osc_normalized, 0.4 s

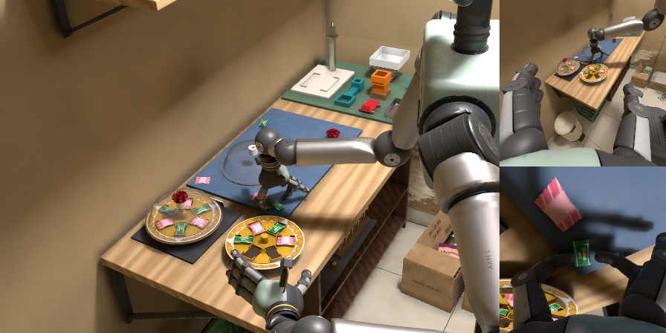R 526 -304 23, -4 -5 -100, -69 -72 6, 33, tips 0 -26 129, 23 102 129, 0 25 131, -23 101 131. L 403 310 350, 34 -91 -22, -91 -26 -32, 126, tips 0 76 145, 23 -74 147, 0 -74 147, -23 -74 147. Camera 170 1180 1230, 23 -79 -57, -97 -22 -8

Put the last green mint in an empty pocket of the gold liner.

[-0.004, -0.002, -0.041, 0.000, 0.000, 0.000, 0.49, 0.000, 0.000, 0.000, 0.000, 0.000, 0.000, 0.000, 0.000, 0.000, 0.000, 0.000, 0.000, 0.000, 0.000, 0.000, 0.000, 0.000, 0.000, -1.00, 0.000, 0.000, 0.000, 0.000, 0.000, 0.000, 0.000, 0.000, 0.000, 0.000, 0.000, 0.000]
